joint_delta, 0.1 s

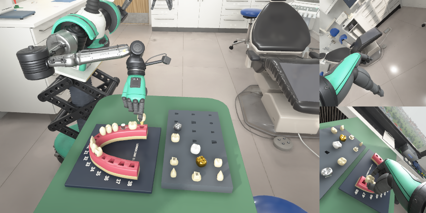R joints 81 96 -59 116 58 -103 101, 441 -528 109, 0 0 -100, 8 -100 0, 12, tips 15 27 124, 15 63 126, 7 45 62, -10 42 56, -22 42 51. L joints 8 75 60 118 87 -105 16, 408 435 278, 0 0 -100, -100 0 0, 96, tips 15 12 123, 21 -106 124, 4 -106 125, -13 -107 122, -28 -104 102. Torso joints 114. Base. Camera 584 -1186 584, -10 83 -55, 99 11 -1

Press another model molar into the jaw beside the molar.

R498499499500500500499488t502518495i503482494m500500500r500500500l501499501 B500500500
